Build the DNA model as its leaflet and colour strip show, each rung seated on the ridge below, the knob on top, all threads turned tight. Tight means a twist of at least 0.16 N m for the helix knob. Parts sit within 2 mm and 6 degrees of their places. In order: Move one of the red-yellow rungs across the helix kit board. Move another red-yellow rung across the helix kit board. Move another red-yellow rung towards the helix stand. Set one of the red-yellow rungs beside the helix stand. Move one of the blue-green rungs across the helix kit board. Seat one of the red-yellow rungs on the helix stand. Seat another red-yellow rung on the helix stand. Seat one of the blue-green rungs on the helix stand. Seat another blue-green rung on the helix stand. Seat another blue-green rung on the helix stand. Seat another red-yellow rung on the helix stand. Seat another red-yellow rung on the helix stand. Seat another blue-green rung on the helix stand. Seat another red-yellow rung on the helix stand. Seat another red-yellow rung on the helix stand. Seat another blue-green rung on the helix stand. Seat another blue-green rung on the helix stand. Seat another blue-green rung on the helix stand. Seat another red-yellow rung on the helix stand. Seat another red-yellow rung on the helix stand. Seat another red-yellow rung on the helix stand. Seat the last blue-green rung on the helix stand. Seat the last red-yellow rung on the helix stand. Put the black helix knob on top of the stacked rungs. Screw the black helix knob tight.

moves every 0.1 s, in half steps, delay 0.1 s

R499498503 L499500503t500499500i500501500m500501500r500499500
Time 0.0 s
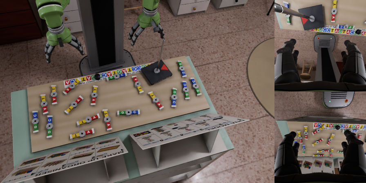C561 R438711411500600500594500534126t518426647i518574647m482574647r482426647e434676482 L528711440500600500406500466126t518574647i518426647m482426647r482574647e527669514

L507502510500494500500t500494500i500506500m500506500r500494500
L520508521500482500500t500488500i500512500m500512500r500488500
R501500502 L542518539503464501500t500488500i500512500m500512500r500488500
L561528558504448503500t500491500i500511500m500511500r500489500
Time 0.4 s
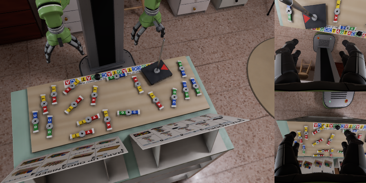C561 R438711411500600500594500534126t518426647i518574647m482574647r482426647e434676482 L531712443500600500409500458115t518565647i518435647m482435647r482565647e527669516

L568532568504442503500t500494500i500511500m500511500r500489500
L567532566504442503500t500495500i500511500m500511500r500489500
L554526553503452501500t500495500i500511500m500511500r500489500
L534516534503468501500t500494500i500511500m500511500r500489500
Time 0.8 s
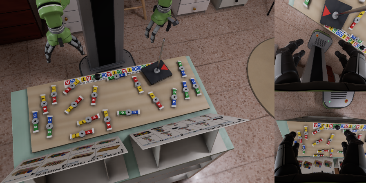C561 R438711411500600500594500534126t518426647i518574647m482574647r482426647e434676482 L545719456496600502434499425093t518557647i518448647m482448647r482552647e525673525

L517508518502484499500t500493500i500511500m500511500r500489500
L508504507502494499500t500492500i500511500m500511500r500489500
L504502503502498499500t500491500i500512500m500512500r500488500
L501500502t500491500i500512500m500512500r500488500
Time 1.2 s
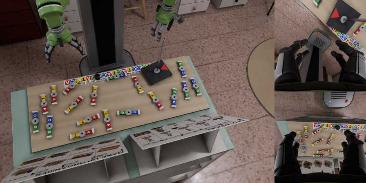C561 R438711411500600500594500534126t518426647i518574647m482574647r482426647e434676482 L548721459496600502442499418072t518548647i518460647m482460647r482540647e523674528

Lt500491500i500512500m500512500r500488500
Lt500490500i500507500m500507500r500493500
Lt500488500i500506500m500506500r500494500
Lt500488500i500504500m500504500r500496500
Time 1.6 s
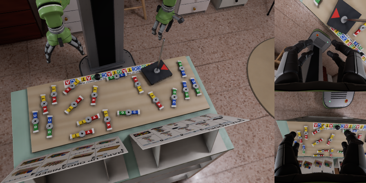C561 R438711411500600500594500534126t518426647i518574647m482574647r482426647e434676482 L548721459496600502442500418048t518536647i518472647m482472647r482528647e523674527

Lt500498499i500504499m500504499r500496499
Lt500490497i500518495m500518495r500482495
Lt500496500i500501500m500501500r500499500 B500501500
Lt500491498i500510497m500510497r500490497 B501508498
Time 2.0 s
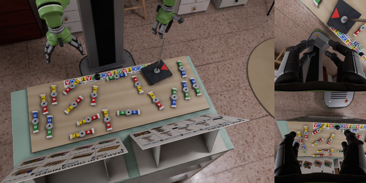C561 R438711411500600500594500534126t518426647i518574647m482574647r482426647e434676482 L548721459496600503442500418028t518526645i518482645m482482645r482518645e523674527

Lt500500501i500492502m500492502r500508502 B502520496
B503533493
B504544491
B505553489
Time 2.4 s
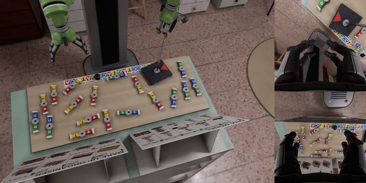C561 R445711413501600500595499532126t518426647i518574647m482574647r482426647e441676485 L555720460497600503441500419029t518524646i518478646m482478646r482522646e530674529

B506557488
B506557488
B506553489
B505547490
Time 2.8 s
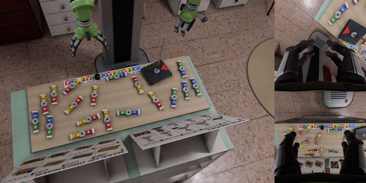C561 R466711421500600500596500529126t518426647i518574647m482574647r482426647e462676491 L579721463496600503438500421032t518524646i518476646m482476646r482524646e553674532

B504537492
B502525495
hold
L492496502
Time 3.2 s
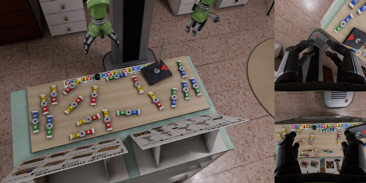C561 R478711424500600500596500527126t518426647i518574647m482574647r482426647e477676495 L591721464496600503437500423032t518524646i518476646m482476646r482524646e569674534

hold
hold
hold
hold
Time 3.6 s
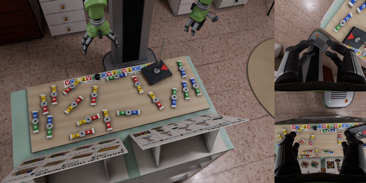C561 R476711424500600500596500527126t518426647i518574647m482574647r482426647e477676495 L589720464497600503437500423032t518524646i518476646m482476646r482524646e569674534

hold
hold
hold
hold
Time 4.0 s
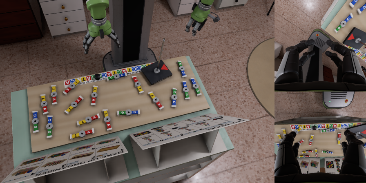C561 R477711424500600500596500527126t518426647i518574647m482574647r482426647e477676495 L591721464496600503437500423032t518524646i518476646m482476646r482524646e569674534

R502500483t500502500i500498500m500498500r500502500
R510500460t500508500i500492500m500492500r500508500e500494462
R524502430t500512500i500488500m500488500r500512500e500488434
R538508411500498500500t500511500i500489500m500489500r500511500e507486421
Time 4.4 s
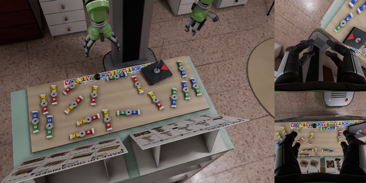C561 R478711418500600500596500527121t518431647i518569647m482569647r482431647e477676492 L590720465497600503437500422032t518524646i518476646m482476646r482524646e569674534

R557526417497494499500t500508499i500489499m500489499r500511499e512496430
R573544433496492500500t500506500i500489500m500489500r500511500e517510448
R585558456495490498500t500505500i500489500m500489500r500511500
R589562470495486498500t500506500i500488500m500488500r500512500
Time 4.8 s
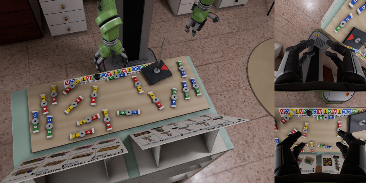C561 R491718402499600501595500531096t518442647i518554647m482554647r482446647e480674477 L590721464497600503437500423032t518524646i518476646m482476646r482524646e569674534

R591566478495486498500t500507500i500489500m500489500r500511500
R592568477496486497500t500508500i500489500m500489500r500511500
R591568476495488496500t500509500i500488500m500488500r500512500
R591568476495488496500t500509500i500488500m500488500r500512500
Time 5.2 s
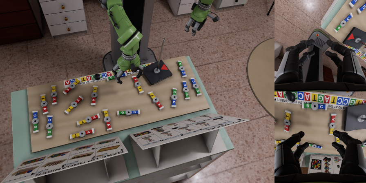C561 R510732397500600499591500541075t518451647i518542647m482542647r482458647e486680470 L590720465497600503437500423032t518524646i518476646m482476646r482524646e569674535

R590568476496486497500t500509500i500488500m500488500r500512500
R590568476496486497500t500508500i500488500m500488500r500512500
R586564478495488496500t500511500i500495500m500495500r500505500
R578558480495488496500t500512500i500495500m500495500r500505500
